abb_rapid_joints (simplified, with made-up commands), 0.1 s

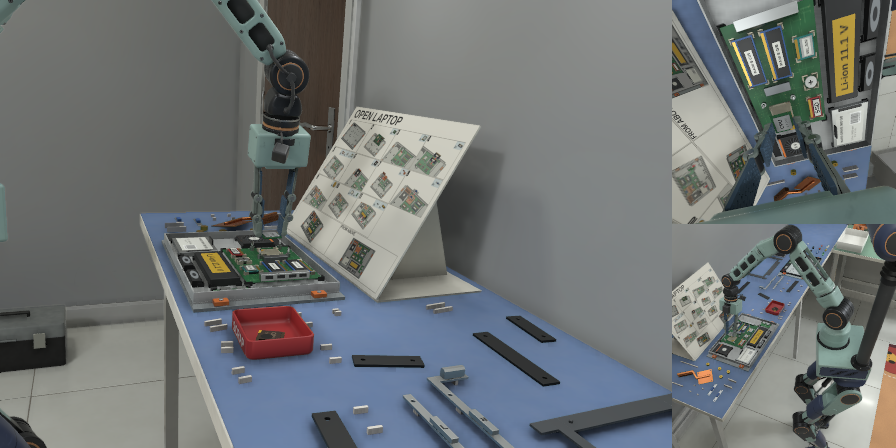R joints 25 39 10 99 9 42 85, 537 -101 63, 7 20 -98, -95 31 -1, 34. Torso joints 362. Base. Camera -89 -987 329, 65 73 -23, 76 -65 7
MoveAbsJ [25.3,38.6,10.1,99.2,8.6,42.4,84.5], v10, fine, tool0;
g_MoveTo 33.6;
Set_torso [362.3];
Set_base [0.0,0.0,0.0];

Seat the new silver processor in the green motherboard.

MoveAbsJ [26.4,40.5,11.4,99.3,7.2,40.6,85.1], v80, fine, tool0;
g_MoveTo 30.8;
Set_torso [363.2];
Set_base [-0.1,-0.1,0.0];
